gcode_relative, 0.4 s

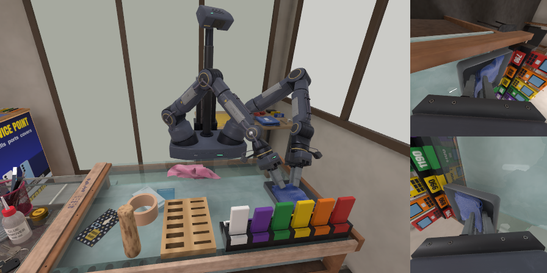R 555 234 950, 56 37 -74, -79 -4 -61, 17. L 552 291 952, 59 -31 -74, 79 4 61, 17. Base. Camera 1122 -107 1405, -91 8 -40, 8 100 2

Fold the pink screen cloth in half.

T1 G91 G1 X-10.1 Y-5.5 Z11.2
T2 G91 G1 X-10.6 Y4.2 Z10.5
